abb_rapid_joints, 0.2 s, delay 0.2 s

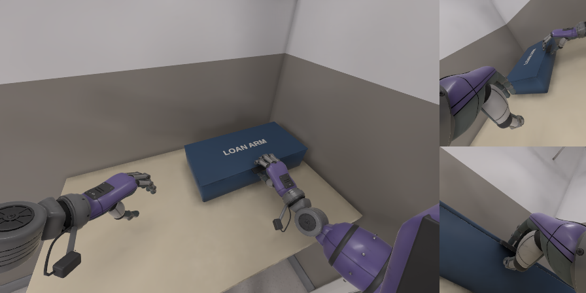R joints 4 39 -5 109 -108 -20 142, 492 -299 857, 85 5 -52, 52 3 85, 27, tips 15 24 124, 21 66 125, 4 66 125, -12 70 121. L joints 141 51 -144 130 -12 -23 106, 450 79 922, 23 -25 -94, -63 70 -34, 50, tips 15 -14 124, 21 -79 125, 4 -79 125, -13 -79 122. Torso joints 420. Base. Head -20 41. Camera 169 -29 1309, 70 -26 -66, -34 -94 0
T_ROB_R: MoveAbsJ [4.3,38.8,-5.0,108.6,-108.3,-20.2,142.4], vmax, fine, tool0;
T_ROB_R: g_MoveTo 26.8;
T_ROB_R: Set_thumb [14.9,24.3,124.4];
T_ROB_R: Set_index [21.3,66.1,125.0];
T_ROB_R: Set_middle [3.8,66.1,124.9];
T_ROB_R: Set_ring [-12.5,69.6,121.3];
T_ROB_L: MoveAbsJ [140.8,51.2,-144.5,130.2,-11.7,-23.0,105.8], vmax, fine, tool0;
T_ROB_L: g_MoveTo 49.8;
T_ROB_L: Set_thumb [14.8,-14.4,124.3];
T_ROB_L: Set_index [21.0,-78.9,125.2];
T_ROB_L: Set_middle [3.9,-79.4,125.5];
T_ROB_L: Set_ring [-12.7,-79.5,121.9];
Set_torso [420.3];
Set_base [0.0,0.0,0.0];
Set_head [-20.2,41.4];

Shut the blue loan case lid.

T_ROB_R: MoveAbsJ [2.8,38.3,-3.3,110.2,-106.9,-18.6,140.4], vmax, fine, tool0;
T_ROB_R: g_MoveTo 47.9;
T_ROB_R: Set_thumb [14.9,12.3,124.4];
T_ROB_R: Set_index [21.8,81.7,125.1];
T_ROB_R: Set_middle [4.3,79.8,125.1];
T_ROB_R: Set_ring [-12.9,81.1,121.3];
T_ROB_L: g_MoveTo 49.9;
T_ROB_L: Set_thumb [14.8,-14.3,124.3];
T_ROB_L: Set_index [20.9,-79.0,125.1];
T_ROB_L: Set_middle [4.0,-79.4,125.5];
T_ROB_L: Set_ring [-12.7,-79.3,121.9];
Set_head [-20.1,41.4];
